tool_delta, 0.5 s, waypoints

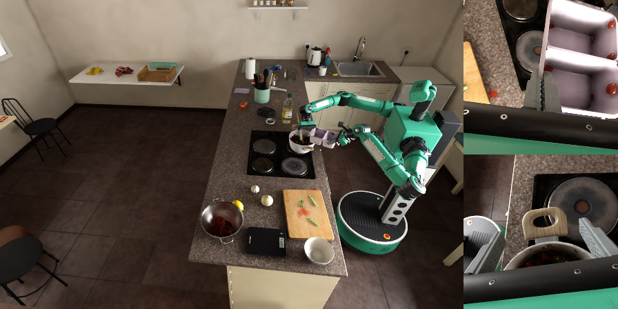R 524 1113 1456, 6 75 -66, -100 1 -8, 100. L 577 972 1222, -55 72 42, 53 -8 84, 2. Base. Camera 1305, -2 65 76, 100 3 0

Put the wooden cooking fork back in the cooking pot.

R493500526499500499508 L500500500500500500498 B500500500
